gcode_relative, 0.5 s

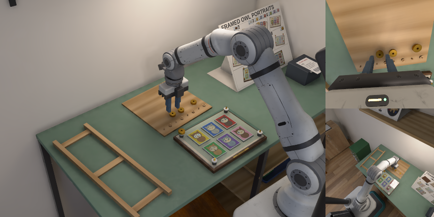R 650 58 54, 1 0 -100, 1 -100 0, 32. Base. Camera -319 810 1032, 63 -46 -63, -58 -81 0

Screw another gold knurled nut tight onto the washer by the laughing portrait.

G91 G1 X0.1 Y-0.1 Z-29.0
